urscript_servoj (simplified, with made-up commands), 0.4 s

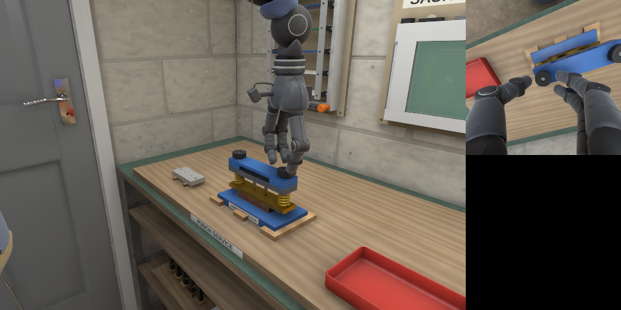R joints 128 16 -119 100 -68 33 84, 748 -1 938, 0 0 -100, 6 100 0, 43, tips 0 -33 177, 15 32 178, -15 32 178. Torso joints 467. Camera 450 -556 1170, 29 90 -34, 95 -32 -2
servoj([2.2423, 0.2782, -2.0728, 1.7388, -1.1782, 0.5839, 1.4681])
rq_move(184)
set_thumb([0.000, -0.033, 0.177])
set_index([0.015, 0.032, 0.178])
set_middle([-0.015, 0.032, 0.178])
set_torso([0.467])

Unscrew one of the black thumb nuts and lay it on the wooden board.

servoj([2.2346, 0.2798, -2.0779, 1.7469, -1.1676, 0.5726, 1.4763])
rq_move(182)
set_thumb([0.000, -0.034, 0.177])
set_index([0.015, 0.033, 0.178])
set_middle([-0.015, 0.033, 0.178])
